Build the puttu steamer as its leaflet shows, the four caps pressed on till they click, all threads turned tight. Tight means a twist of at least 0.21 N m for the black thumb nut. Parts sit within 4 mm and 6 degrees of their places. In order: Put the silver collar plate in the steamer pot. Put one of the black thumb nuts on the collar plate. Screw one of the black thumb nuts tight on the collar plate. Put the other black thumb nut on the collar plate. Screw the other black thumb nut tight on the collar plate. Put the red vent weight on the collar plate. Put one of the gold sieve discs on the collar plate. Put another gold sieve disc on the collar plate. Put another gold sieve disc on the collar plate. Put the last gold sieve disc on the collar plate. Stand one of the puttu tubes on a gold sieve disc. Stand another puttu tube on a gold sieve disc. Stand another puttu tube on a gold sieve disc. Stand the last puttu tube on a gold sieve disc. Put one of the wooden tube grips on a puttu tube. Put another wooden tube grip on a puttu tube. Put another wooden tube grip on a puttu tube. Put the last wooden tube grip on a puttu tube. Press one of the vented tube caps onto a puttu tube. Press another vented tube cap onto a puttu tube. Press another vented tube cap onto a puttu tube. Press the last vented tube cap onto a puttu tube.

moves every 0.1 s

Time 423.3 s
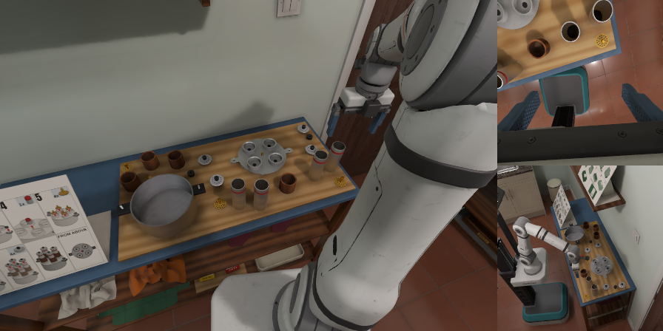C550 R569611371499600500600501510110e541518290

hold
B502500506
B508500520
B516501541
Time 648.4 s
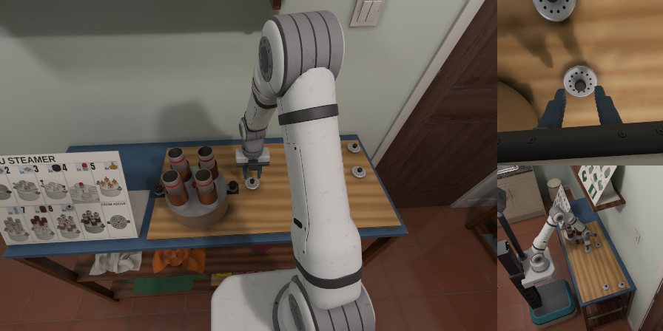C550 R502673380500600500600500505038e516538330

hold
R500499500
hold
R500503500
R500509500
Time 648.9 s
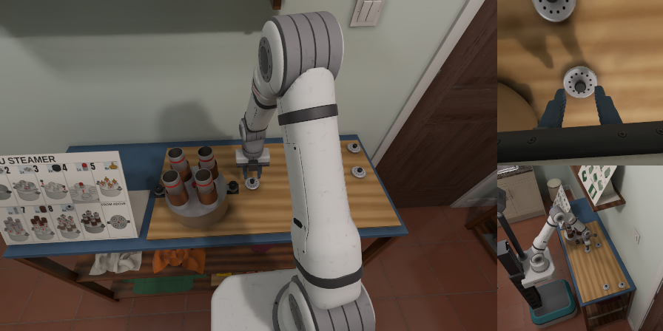C550 R502674380500600500600500505038e516539330

R500514500
R500517500
R500517500
R500515500
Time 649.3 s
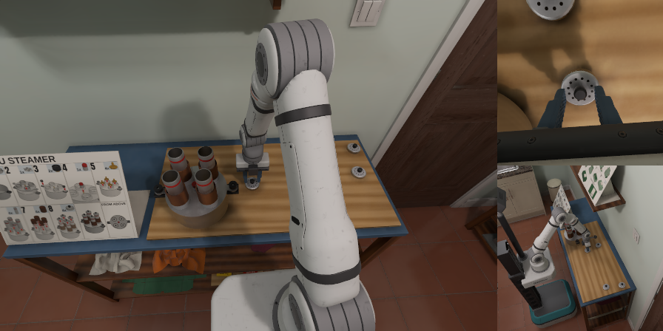C550 R502680380500600500600500505038e515542334

R500509500
R500504499
hold
hold
R500501500500500500462
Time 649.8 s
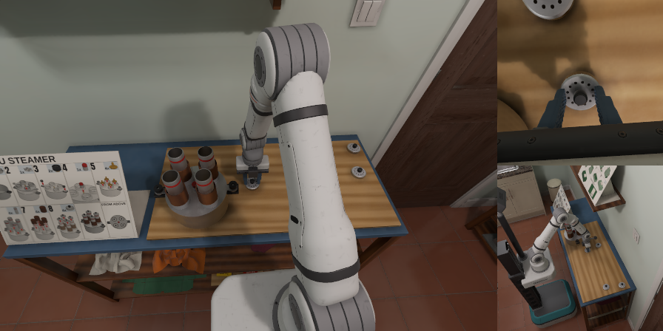C550 R502682380500600500600500505038e515544336

hold
hold
hold
hold
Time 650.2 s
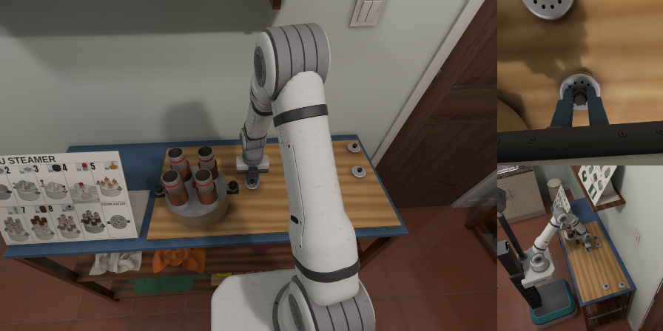C550 R502682380500600500600500505017e515544336

hold
hold
hold
R500484500
R500466500
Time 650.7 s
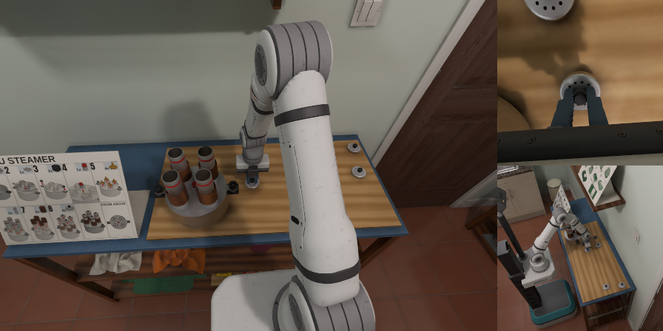C550 R502679380500600500600500505016e515543334

R500449500
R501444499
R500441500
R500441500
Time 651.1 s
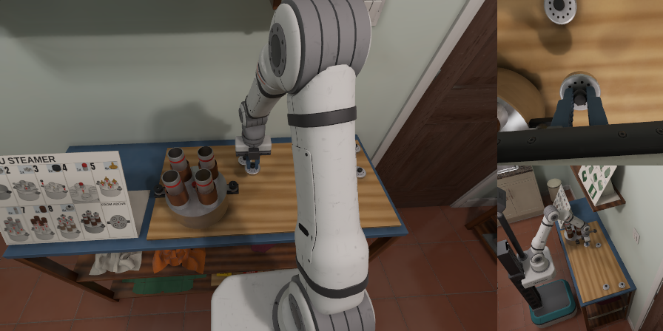C550 R502656380500600500600500505016e519531321

R500440500
R499441500
R492444496
R482448491
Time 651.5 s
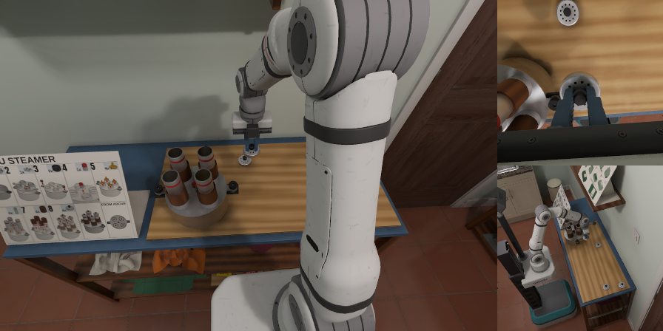C550 R500633379499600500600501505016e522524307

R469457485
R459467480
R452478476
R449486474
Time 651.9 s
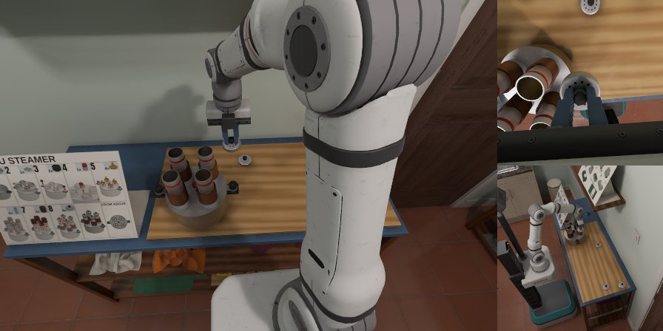C550 R483621370500600500600500505016e520520297

R448491473
R448493473
R447494474
R448494474
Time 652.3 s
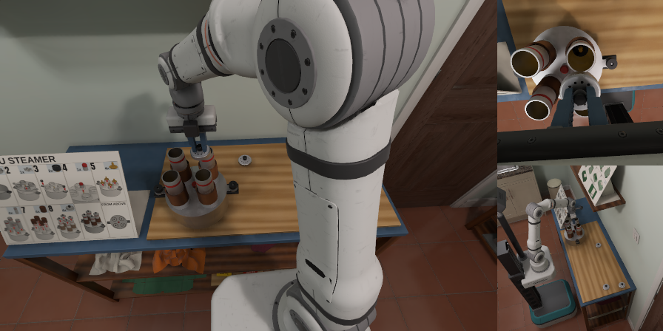C550 R462618359500600500600500505016e514520293

R449497474
R452500476
R464507482
R479512489
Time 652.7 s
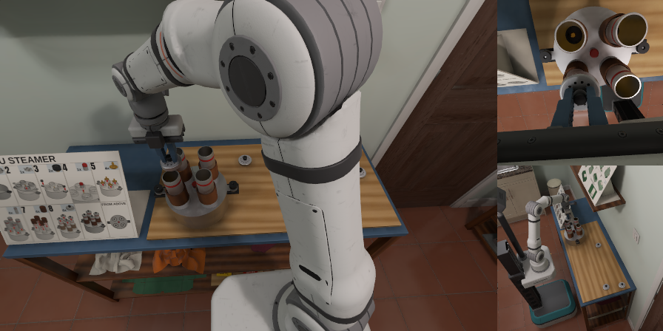C550 R446619351500600500600500505016e508522293

R492510495
R498504499
hold
hold
R500506493
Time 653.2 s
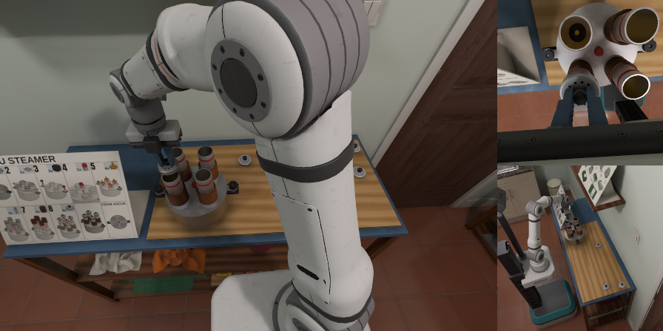C550 R445621350500600500600500505016e506522294

R501511487
R501512488
R501509495
R500509500
